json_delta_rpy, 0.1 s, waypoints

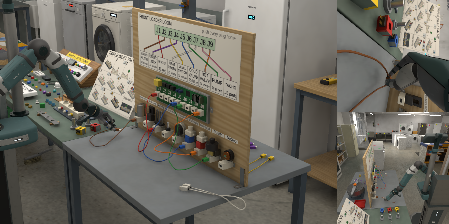R -14 634 48, 44 54 -72, -78 63 0, 6, tips 15 31 124, 16 58 126, 7 45 63. Base. Camera 2248 -364 995, -82 48 -33, 51 86 -1

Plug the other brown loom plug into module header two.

{"arm": {"position": {"x": -16.8, "y": 7.7, "z": -2.7}, "rotation": {"roll": 0.1, "pitch": 0.1, "yaw": 1.4}, "grip": 0.00, "thumb": {"thumb_x": 1.9, "thumb_y": 15.5, "thumb_z": -4.8}, "index": {"index_x": 2.6, "index_y": -16.3, "index_z": -5.8}, "middle": {"middle_x": 0.0, "middle_y": 0.0, "middle_z": -0.2}}}
